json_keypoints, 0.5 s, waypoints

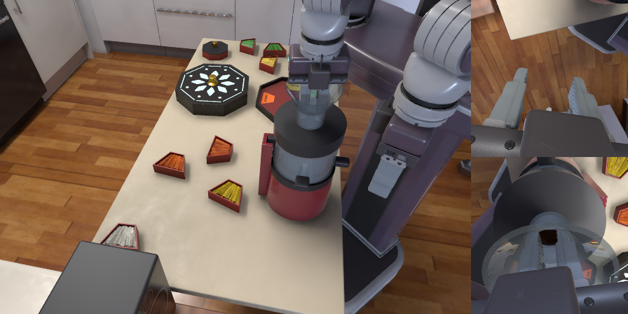R 299 -28 284, -9 -1 -100, 75 -66 -6, 18. L 330 163 291, 0 0 -100, -94 -34 0, 50. Base. Camera 709 297 678, -40 -56 -72, -81 58 0
{"right": {"points": [309.6, -26.9, 404.0, 284.9, -14.9, 285.6, 313.7, -40.1, 283.3]}, "left": {"points": [329.9, 163.2, 411.5, 297.1, 150.8, 291.5, 363.1, 174.5, 291.5]}, "base": [0.0, 0.0, 0.000]}

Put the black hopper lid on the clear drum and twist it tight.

{"right": {"points": [295.1, -26.4, 395.7, 275.8, -13.0, 276.2, 307.5, -40.6, 275.4]}, "left": {"points": [330.0, 163.2, 411.4, 297.2, 150.9, 291.4, 363.2, 174.5, 291.4]}, "base": [0.0, 0.1, 0.000]}
